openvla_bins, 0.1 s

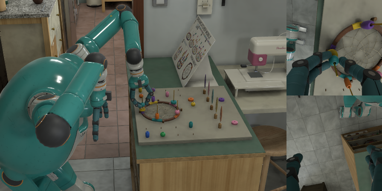R -152 103 1449, 0 88 47, 9 -47 88, 126, tips 0 -75 146, 12 74 147, -12 74 147. L -4 36 1905, 16 88 45, 96 -24 12, 14, tips 0 18 145, 12 -13 147, -12 -14 146. Base. Camera 1826, -1 -88 -47

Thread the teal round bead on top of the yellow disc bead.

128 128 128 128 128 128 255 128 128 128 128 128 128 128 128 128 127 119 128 128 128 128 42 128 129 128 128 127 128 128 127 128 128 128 128
